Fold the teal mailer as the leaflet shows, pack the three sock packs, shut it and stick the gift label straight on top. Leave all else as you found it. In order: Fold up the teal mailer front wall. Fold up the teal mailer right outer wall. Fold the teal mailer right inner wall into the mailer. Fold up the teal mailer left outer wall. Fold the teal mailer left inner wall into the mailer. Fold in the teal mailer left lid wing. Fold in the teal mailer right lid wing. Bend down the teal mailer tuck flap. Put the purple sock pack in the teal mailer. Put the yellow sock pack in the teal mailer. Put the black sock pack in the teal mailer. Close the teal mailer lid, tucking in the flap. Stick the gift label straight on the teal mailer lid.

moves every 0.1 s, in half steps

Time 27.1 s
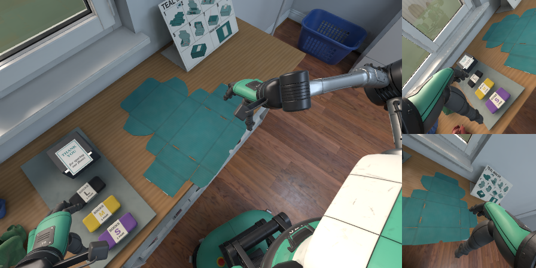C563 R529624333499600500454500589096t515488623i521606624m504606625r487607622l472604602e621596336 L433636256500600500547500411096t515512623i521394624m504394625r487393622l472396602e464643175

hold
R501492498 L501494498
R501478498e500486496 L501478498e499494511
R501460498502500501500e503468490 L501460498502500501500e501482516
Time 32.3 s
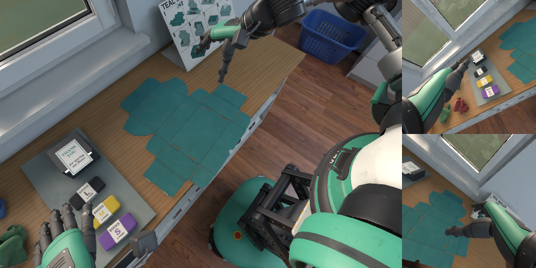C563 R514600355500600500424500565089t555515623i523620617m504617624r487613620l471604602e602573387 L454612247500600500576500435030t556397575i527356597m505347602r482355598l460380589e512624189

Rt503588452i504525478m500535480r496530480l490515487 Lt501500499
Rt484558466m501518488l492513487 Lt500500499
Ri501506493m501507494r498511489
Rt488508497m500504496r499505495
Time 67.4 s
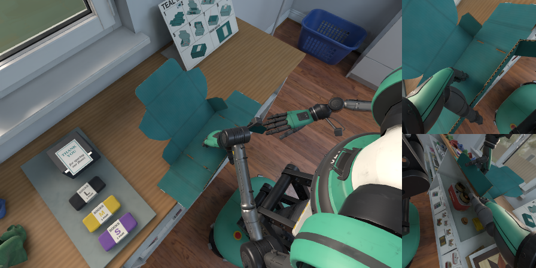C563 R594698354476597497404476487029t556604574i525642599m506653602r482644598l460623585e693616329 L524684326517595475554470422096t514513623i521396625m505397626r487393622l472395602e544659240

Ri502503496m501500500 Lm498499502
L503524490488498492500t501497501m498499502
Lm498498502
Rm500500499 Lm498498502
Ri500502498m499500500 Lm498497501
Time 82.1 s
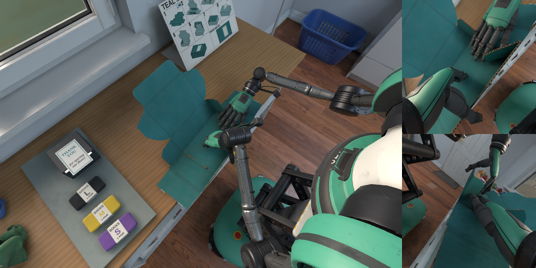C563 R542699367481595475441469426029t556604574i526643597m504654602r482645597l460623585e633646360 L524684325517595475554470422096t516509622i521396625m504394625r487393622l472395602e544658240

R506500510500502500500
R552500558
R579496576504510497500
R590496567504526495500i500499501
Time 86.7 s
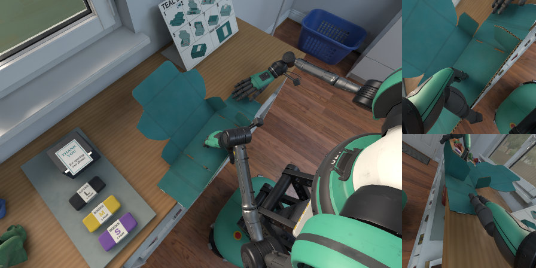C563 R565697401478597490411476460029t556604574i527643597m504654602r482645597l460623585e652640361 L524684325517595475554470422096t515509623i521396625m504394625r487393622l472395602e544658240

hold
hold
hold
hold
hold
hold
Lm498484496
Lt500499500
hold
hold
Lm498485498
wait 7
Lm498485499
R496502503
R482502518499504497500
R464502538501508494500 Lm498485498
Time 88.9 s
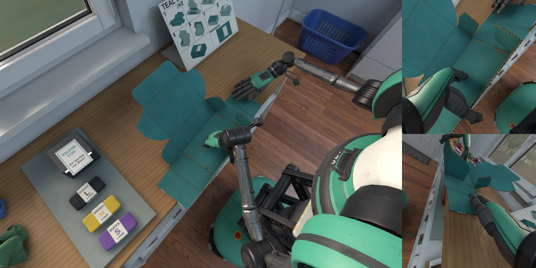C563 R564697402478597490411476461029t556604574i527643597m504654602r482645597l460623585e651640361 L524684325517595475554470422096t516509622i521396625m504394626r487393622l472395602e544658240

R453502548503514493500 Lt499499501
R453506546504516491500
R468516529504516491500
R489528508503512493500
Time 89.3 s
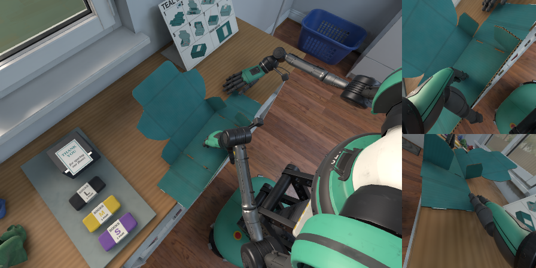C563 R556698410482598494407481469029t556604574i527643597m504654602r482645597l460623585e642640365 L524684325517595475554470422096t515510623i521396625m504394626r487393622l472395602e544658240

R510528489502514496500
R522516477501516498500
R530510470499516497500m500497504 Lm498485497
R532508471500514496500m501496505r501499501
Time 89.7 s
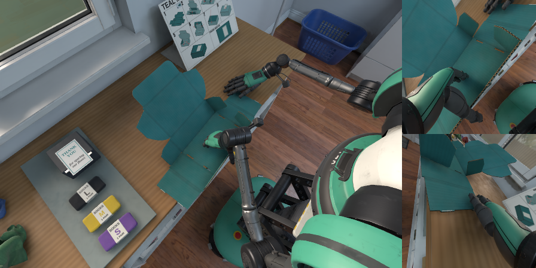C563 R559701408483598497404483479032t556604574i526645595m504657598r482646596l460623585e649642361 L524684325517595475554470421096t515509623i521396625m504394626r487393622l472395602e544658240

R532508471500516496500m501495506r501498502
R530508470500516496500i503497504
R519498478499510497500i502496505m501494507
R505484489498500499500i502496505
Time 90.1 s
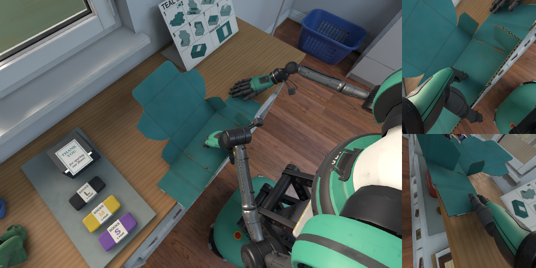C563 R565700402483598499402483492031t556604574i527645595m503655600r482645597l460623585e659641355 L524684325517595475554470422096t515509623i521396625m504393625r487393622l472395602e544658240

R509478476497496501500i502496504m502495506
R525484448498494504500i500499501m502496504
R539492428500494504500i499501499m500501499
R542496421500496504500i499502498m499503497r500501500
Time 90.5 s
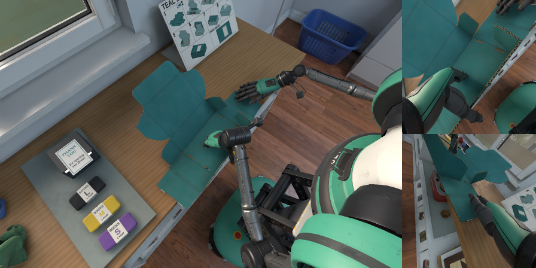C563 R569697395480598498403480489027t556604574i528642599m505650606r483644598l460623585e668638350 L524684325517595475554469422096t515510623i521396625m504394625r487393622l472395602e544658240

R544500421498496504500m499504496
R544504421496496503500
R548504419496496503500r500500499
R553504412499496502500r500499500
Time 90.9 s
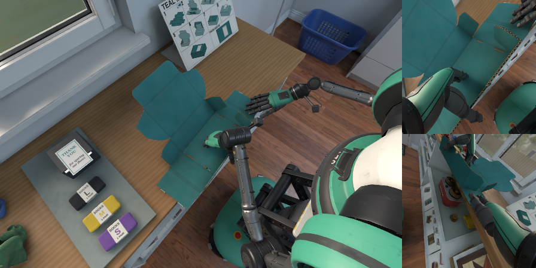C563 R581696376477597497404477487029t556604574i527643597m504654602r482645598l460623585e679633337 L524684325517595475554469422096t515509623i521396625m504394625r487393622l472395602e544658240

R557508408499496502500
R557510408497494501500 Lt500498500
R540508435
R516504472 Lt500499500
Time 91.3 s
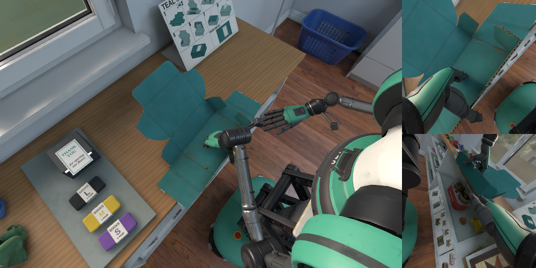C563 R592698358476597497404476484030t556604574i527643597m504654602r483644597l460623585e688626321 L524684325517595475554469422096t516508623i521396625m504393625r487393622l472395602e544658240

hold
R496502503
hold
hold
hold
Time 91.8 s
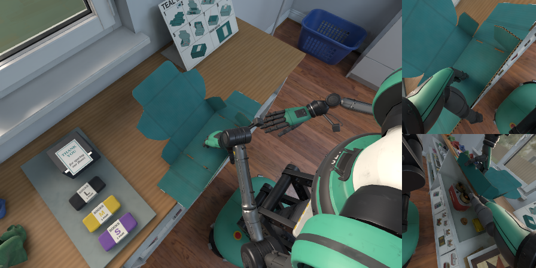C563 R593698357476597496404476484030t556604574i527643597m504654602r483644597l460623585e688625321 L524684325517595475554469422096t516510623i521396625m504393625r487393622l472395602e544658240

hold
hold
hold
hold
hold
Lm497485498
hold
hold
hold
Lm498485498
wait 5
L500522491e493500501
L503518488e488498497
L508518484e488498492
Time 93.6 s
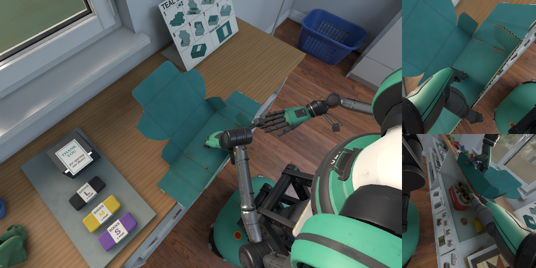C563 R593698357476597496404476484030t556604574i527643597m504654602r483644597l460623585e688626321 L525684325517595475554469422096t516509623i521396625m504391625r487393622l472395602e543658239

L510520483e489498490
L513520482m499492498e490500489
L513520482t499499500m500496499e490498489
L509520486m500500501e495498496
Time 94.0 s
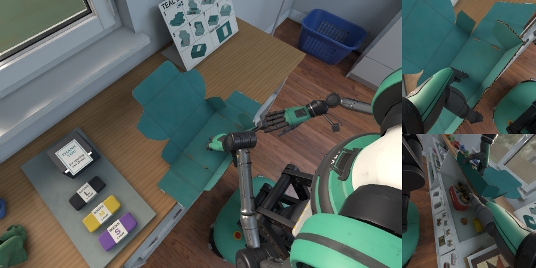C563 R593698357476597496404476484030t556604574i527643597m504654602r483644597l460623585e688625321 L527684322517595474555469422096t516509623i521396625m502378621r487393622l472395602e540658236

Lm501505503e499500502
Lm502508504
Lm502512504
Lm503515505
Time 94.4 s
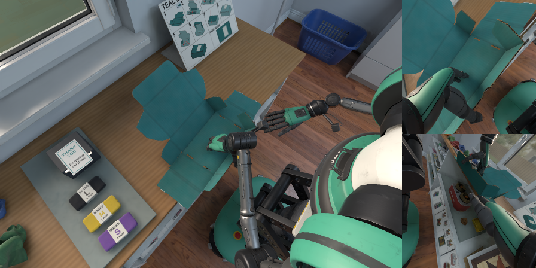C563 R593698357476597496404476484030t556604574i527643597m504654602r483644597l460623585e688625321 L527684322517595475555469422096t515509623i521396625m502379621r487393622l472395602e540658235

Lm503518505
Lm503519506
Lm503522506
L506518492m503525506
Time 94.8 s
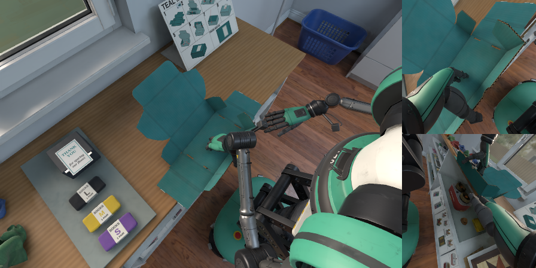C563 R593698358476597496404476484030t556604574i527643597m504654602r483644597l460623585e688625321 L527684322517595475555469422096t515509623i521396625m503383623r487393622l472395602e540658235

Lm502526505
Lm502524504
Lm501519503
Lm500511502
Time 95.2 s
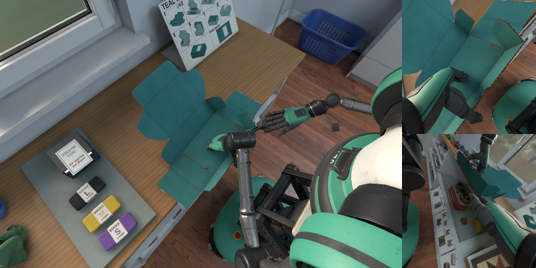C563 R593698358476597496404476484030t556604574i527643597m504654602r483644597l460623585e688625321 L528685322518595473554467422093t515509623i521396625m505406626r487393622l472395602e540658236

Lt500499501m500504502
Lm500499501
Lm499496501
Li501498499m499494501
Lm499491501
Lm499488500
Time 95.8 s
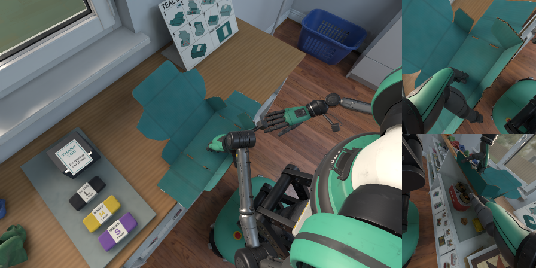C563 R593698357476597496404476484030t556604574i527643597m504654602r483644597l460623585e688625321 L528684322519594472554467423094t515511623i521396625m505408627r487393622l472395602e540658236

Lm499486500
Lm499483499
R498500504 Li500496498m499481498
R484496528501502498500e494506531 L494516499t501498500i500495498m498478497
R466488561501504494500 L488516506m498476497e485496504
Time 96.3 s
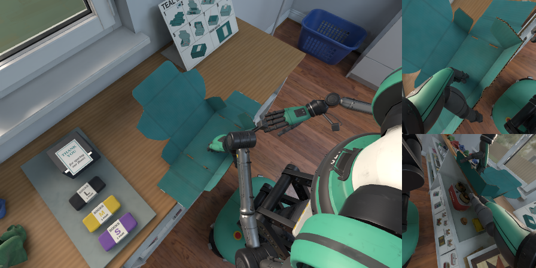C563 R592697359477597496404476484030t556604574i527643597m504654602r483644597l460623585e688626323 L528684321519594472554466423093t515509623i521396625m505406626r487393622l472395602e540658236

R452484581501504489500 L484516510i500495498m498474496e475494506
R450484587501506489500 L484516510t500498501i500495498m498472496e475492506
R449488584503508490500 L485516508i500495498m498470495e480494506
R447488579503508490500 L487516505m499468494e480494504
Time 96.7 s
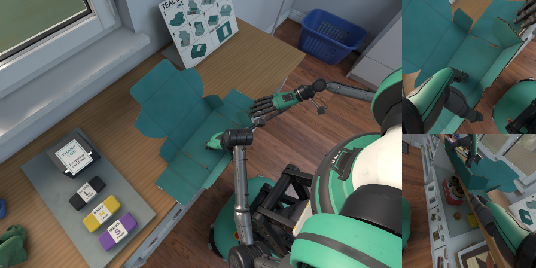C563 R582694376483599498402483488030t556604574i527643597m504654602r483644597l460623585e681630340 L526684324519594472554467423094t516508623i521394624m504404626r487393622l472395602e535656237

R445490573501512489500 L489518504i500497498m499467492e480496504
R443492568501516489500 L489520504t499500500i500499500m499467492e481496502
R442494561501520489500 L490520502t499503499i500501500m499469491e488496503
R441496558503520490500 L490520502t499505499
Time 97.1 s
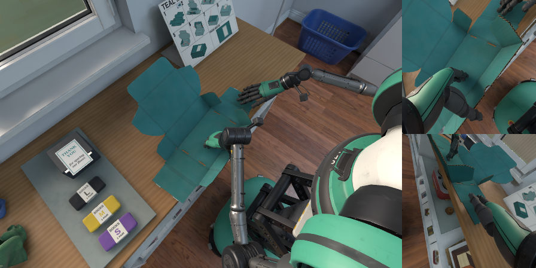C563 R572693388490600499401490496030t556604574i527643597m504654602r483644597l460623585e671634353 L525684325518595473554467423096t516507624i521394624m504397625r487393622l472395602e531655238

R443498550502522487500
R448502539500526487500
R465508521500522487500 L496518500m498478494
R485516504501512489500 L496514500m499479495
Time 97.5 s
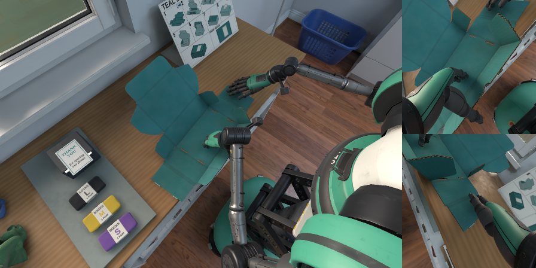C563 R562692397499600500401499513030t556604574i527643597m504654602r482644597l460623585e659638358 L524684325518595473554468422096t515512623i521395624m504391623r487393622l472395602e530655238

R498522495499506493500 L496510500m499480495
R502524492498504495500m500501499 L496508498m499485497
R503520493 L496508498m499489498
R502516496m501498503 Lm499495499
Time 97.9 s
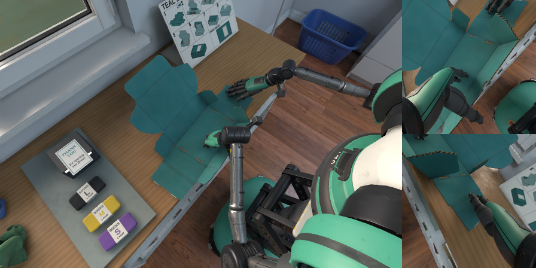C563 R562695396502600500402502518032t556604574i527644596m503658597r482645596l460623585e659639357 L524683325519594473554467423096t515512623i521395624m504380622r487393622l472395602e530655238

Ri500499501m501496505r500499502 Lm499497500
Lm499499501
Rm501495506 Lm500501501
Ri500498502 Lm500503502
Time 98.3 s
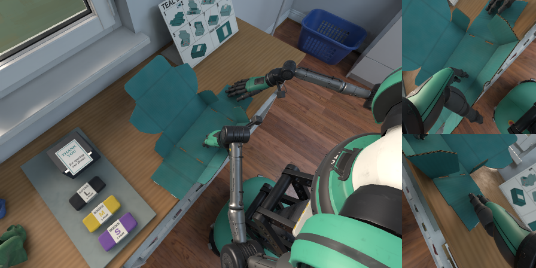C563 R562695396502600500402501518032t556604574i527644596m504658597r482646597l460623585e659639357 L524683325519594473554467423096t515512623i521395624m504381623r487393622l472395602e530655239

Rm502493507 Lm500504502
Rm502492508 Lm500507502
Rm502492508 Lm499508502
Ri500498502 Lm499510503
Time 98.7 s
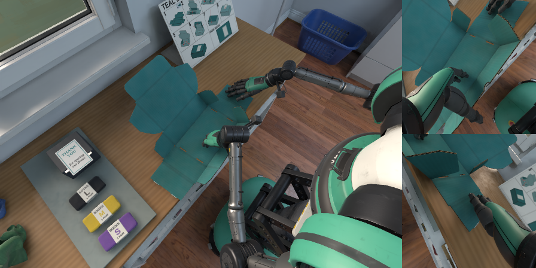C563 R561695397501600500402501518031t556604574i527643597m504656597r482645597l460623585e659640357 L523683326519594473554467423096t515512623i521395624m504383623r487393622l472395602e530655239

Lm499513503
Ri500498503m502493509r500499501 Lm499515503
Ri500499502m502492509 Lm499517503
Ri499498503m502492510 Lm500514502
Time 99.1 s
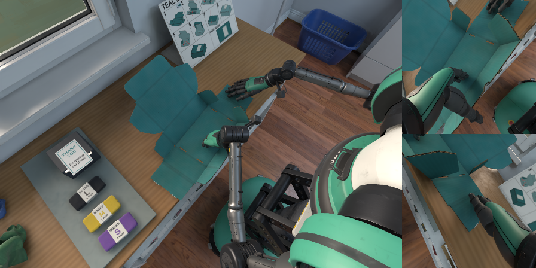C563 R561695397501600500402501518031t556604574i527643597m504656598r482645597l460623585e659640357 L523683325519594473554467423096t515512623i521395624m503393625r487393622l472395602e530655239

Ri499499502m502491510r500499501 Lm500510502
Rm502491511
Ri499500500m502490511r500499501 Lm500503501
Rm502490512 Lm501501501
Rm502488513 Lm501500501
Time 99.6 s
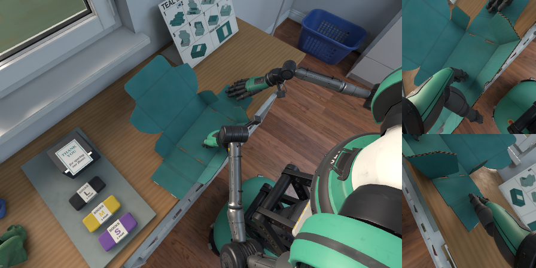C563 R561695397501600500402501518030t556604574i526642599m504656599r482644598l460623585e659639357 L523684325520594472554466423096t515512623i521395624m504400626r487393622l472395602e530655239

Rm502488513 Lm501498500
Ri500500499m502487513 Lm501497500
Ri500501498r500501499 Lm500496500
R504502495i500501498 L504500497m500496500
R506482496 L505488494m500495500
R493474505498500490500i500502496 L506484492500500500500m501495500
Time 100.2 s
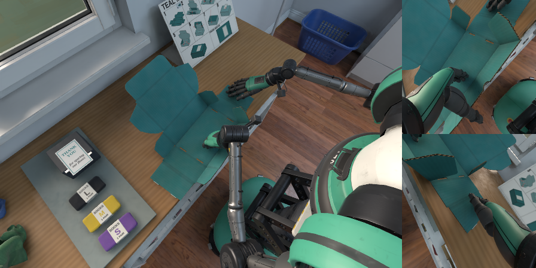C563 R561693396502600500402502518027t556604574i526641601m505650605r482645597l460623585e660639357 L524683324520594471554465424096t515512623i521395624m504396626r487393622l472395602e530655239

R473482520497504492500m501491508 L505490489507502503500m500497500
R455494529498506495500m499496503 L505504485512504508500m500499500
R450500534499506497500m498499500 L504510482514504509500
R461504526499506497500 L503512484515504510500
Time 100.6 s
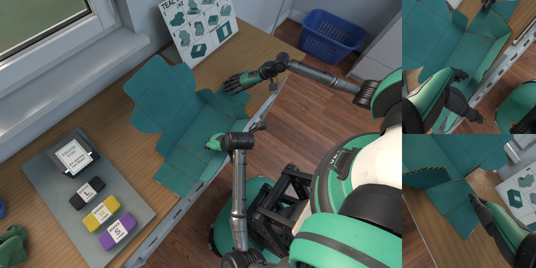C563 R554691401505600499402505521023t556604574i526641600m507643612r482645597l460623585e651641361 L525683322515596477553473420096t515512623i521395624m504393626r487393622l472395602e531655232

R480510510500506496500m497501499 L504512487515506510500
R496518498500506496500m498499501 L507510490514506509500
R504524491498506495500m498500500 L508508493513504506500
R506526492m498501500 L504506495509502504500
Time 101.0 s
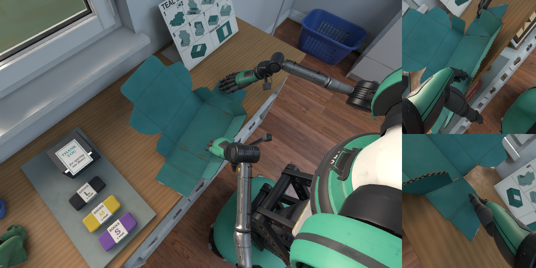C563 R551692402505600499403505525025t556604574i526641600m505647608r482645597l460623585e647642361 L526685320508599485552483416096t515512623i521395624m504393626r487393622l472395602e532655224

Rm498500500
R503518499497500492500m499500501
Rm499499501
Ri501502497
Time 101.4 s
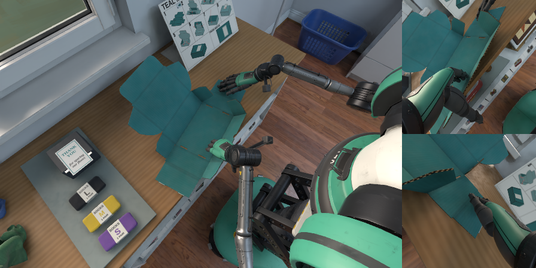C563 R551694402505600499404505526030t556604574i526642599m503655599r482645597l460623585e648642361 L526685320507599488551486415096t515512623i521395624m504393626r487393622l472395602e532655222

Ri501502497m500497504
Ri501502497
Ri501502497m500496505
Ri501502496
Ri501502496m500495506
Ri501502495
Rm501494507
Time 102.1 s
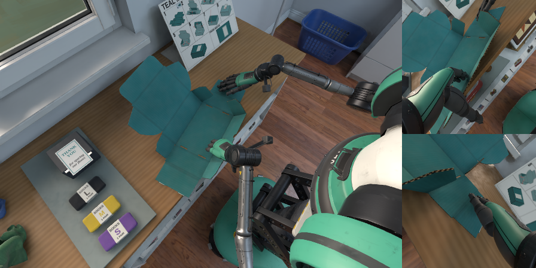C563 R551694402505600499404505526031t556604574i527643597m504656599r482645597l460623585e648642361 L526685320507599488551486415096t515512623i521395624m504393626r487393622l472395602e532655222

Rm501495506
Ri500500501m501493508
Ri500500502
Rm501492509
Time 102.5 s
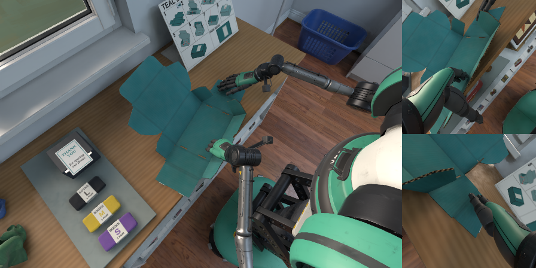C563 R551694402505600499404505526031t556604574i527644596m504656599r482645597l460623585e648642361 L526685320507599488551486415096t515512623i521395624m504393626r487393622l472395602e532655222

Rm501493508
hold
Rm501492509
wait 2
Rm501491509
hold
Rm501491510
Rm501490510
Rm501490511 L500498500
hold
Rm501490511
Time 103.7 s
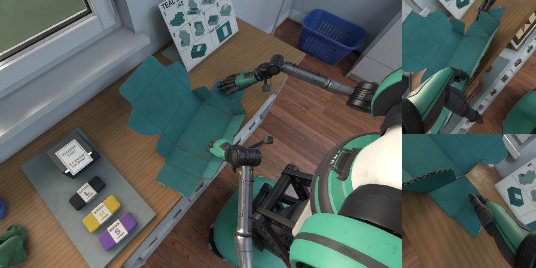C563 R551693402505600499404505526030t556604574i527644596m504654601r482645597l460623585e648642361 L526685320507599488551486415096t515512623i521395624m504393626r487393622l472395602e532655222

hold
Rm501489511
Rm501490510
R511512490497502492500 L500502496500502500500
R524512474497506492500m502489510 L503500484500506500500
R533510463497508492500m502489511 L505500476500510500500
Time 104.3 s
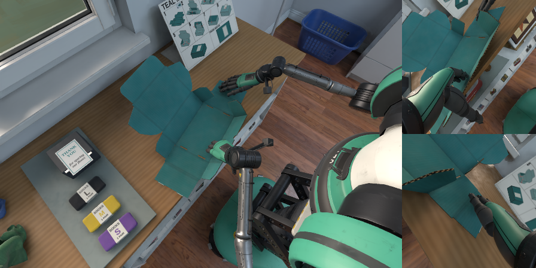C563 R553694400505600499404505528030t556604574i527644596m504655600r482645597l460623585e650642359 L526685318507599488550486414096t515512623i521395624m504393626r487393622l472395602e532654220

R538510458497508492500m502488512e534502474 L508500473500510500500
R539510456495508493500 L508500473498510499500
R539510456495508493500 L507500472498510499500
R532510466497506492500 L505500480
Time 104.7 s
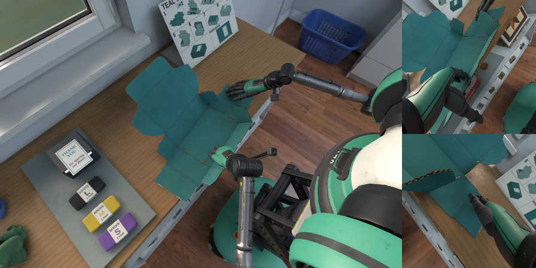C563 R560694392505600498406505535030t556604574i527644596m504654601r482645597l460623585e658642354 L528685312506599487543486411096t515512623i521394624m504393626r487393622l472395602e531652214

R518510480m502488512 L503500490500504500500i500501501
Li500500501
L500500500500500500500
Rm502487513 L499500502
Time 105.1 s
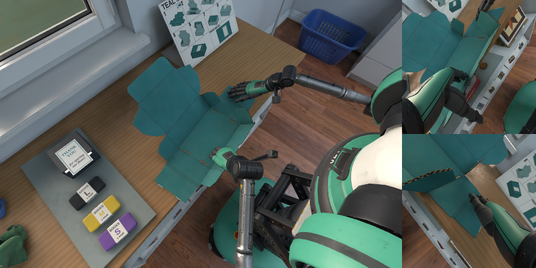C563 R561693391505600499407505536030t556604574i527644596m504654601r482645597l460623585e660642352 L528685311506599488542486410096t515512623i521395624m504393626r487393622l472395602e530652212

R512510488495500493500 L502500496500502500500
R524510474495504493500 L504500487500506500500
R532512462495508493500 L507500477500508500500
R534512456496508494500 L506500474500508500500i501498499
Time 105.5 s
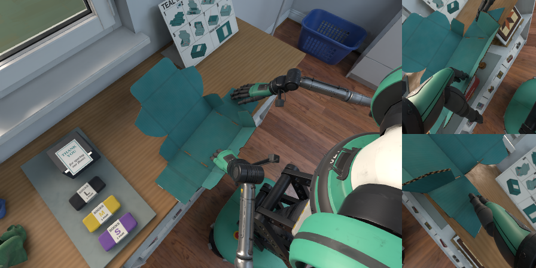C563 R565693386505600498408505540030t556604574i527644596m505654602r482645597l460623585e664641350 L529685308505599488539487409096t515512623i521396625m504393626r487393622l472395602e530650209

R536510457496508494500 L505500476500508500500
R535510459495508493500 L507502477498508499500
R533510458495508491500 L507502477498508499500i501496499
R533510458495506491500 L508500475500508500500
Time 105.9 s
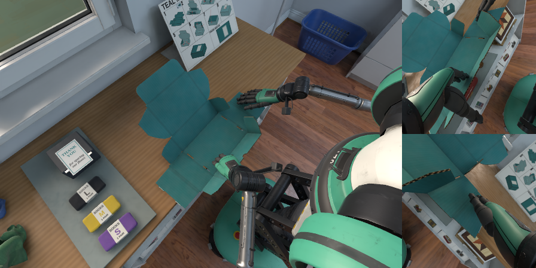C563 R570694379505600498411505545030t556604574i527644596m505654602r482645597l460623585e670640343 L530685303505599487534486407096t515512623i521397625m504393626r487393622l472395602e529647203

R528510465495506493500 L505500480500508500500i501495498
R518510480
Li500499500
L499500502
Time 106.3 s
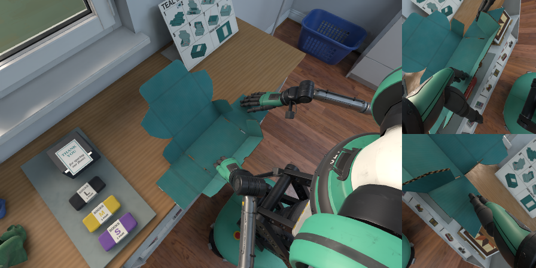C563 R573694375504600498412505547030t556604574i527644596m505654602r482645597l460623585e673639339 L531685301504599487531486406096t515512623i522395624m504393626r487393622l472395602e528645200

hold
Rm501487512 L500500500
R504500495 Li499500500
R504484495
R506468496
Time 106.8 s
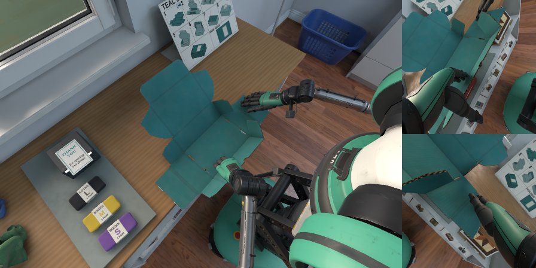C563 R574692375505600497412506547027t556604574i527644596m505649607r482645597l460623585e673639339 L531685301504599487531486406096t515512623i521393624m504393626r487393622l472395602e528645200

R503458499m500491508 Li500501500
R504450502498492495500m499500500
R506444510498478495500m499508493
R508444511496468494500m499510491
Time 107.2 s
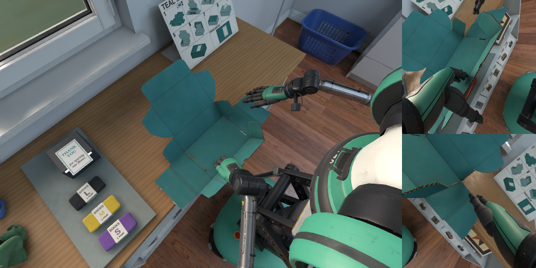C563 R575682376509600497409509541025t556604574i527644596m505644611r482645597l460623585e674635345 L531685301504599487531486406096t515512623i521395624m504393626r487393622l472395602e528645200

R504446511496466494500m499509491
R501452507497466492500m499506494
R499456506499466493500
R496464505498466495500
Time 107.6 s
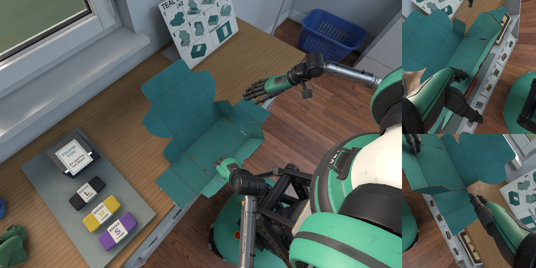C563 R575672378514599498403514518030t556604574i527644596m504654602r482645597l460623585e674628356 L531685301504599487531486406096t515512623i521394624m504393626r487393622l472395602e528645200

R492472503498466495500
R488478501499466493500
R487484498499466493500
R483488494499466493500
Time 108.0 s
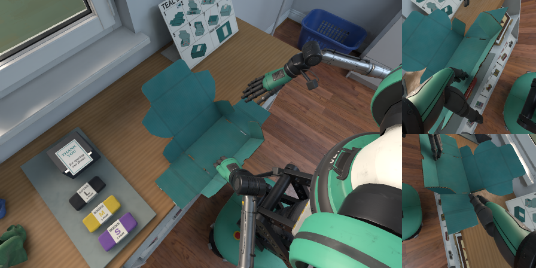C563 R573667378519598502402519493030t556604574i527644596m504654602r482645597l460623585e669624365 L531685301504599487531486406096t515512623i521394624m504393626r487393622l472395602e528645200

R478490490501468494500
R476490486501468494500
R471490482501466494500
R464492478501466494500
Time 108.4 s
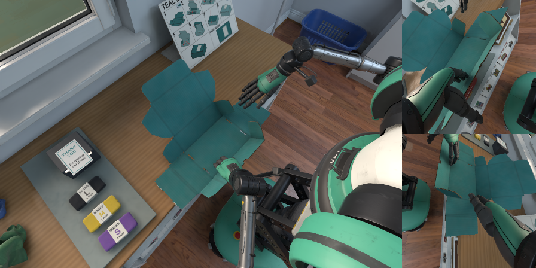C563 R568665375523597507408524470030t556604574i527644596m504654602r482645597l460623585e661624371 L531685301504599487531486406096t515512623i521394624m504393626r487393622l472395602e528645200

R457492479503468493500
R447498477503468493500
R432510472504468491500
R424528468507468490500
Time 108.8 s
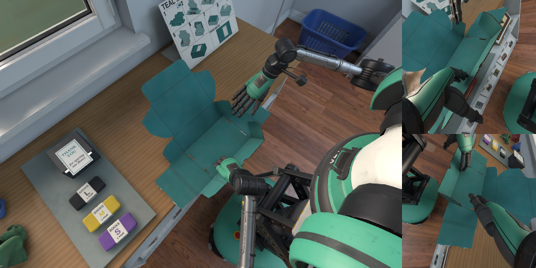C563 R558665370526595515419530450030t556604574i527644596m504654602r482645597l460623585e644630374 L531685301504599487531486406096t515512623i521394624m504393626r487393622l472395602e528645200

R422544469510470489500
R432562474509474491500
R451578481504482495500
R475576488503490499500
